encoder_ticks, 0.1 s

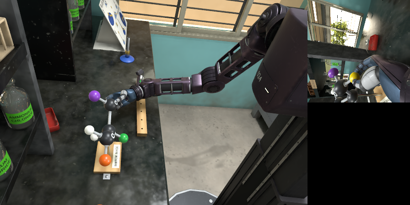R joints 13 18 -7 63 124 -51 14, 538 -121 161, 18 91 37, 90 0 -43, 16, tips 12 28 103, 20 55 105, 6 58 106, -8 35 49, -18 34 44. Torso joints 873. Base. Camera 440 493 727, -6 -75 -66, -99 -4 13
2200,2247,1967,2764,3462,1472,2206,16,12,28,103,20,55,105,6,58,106,-8,35,49,-18,34,44,873,0,0,2048

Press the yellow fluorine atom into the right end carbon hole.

2212,2243,1969,2742,3465,1455,2194,1,15,45,97,18,44,102,5,43,100,-8,36,48,-18,35,43,874,0,0,2048
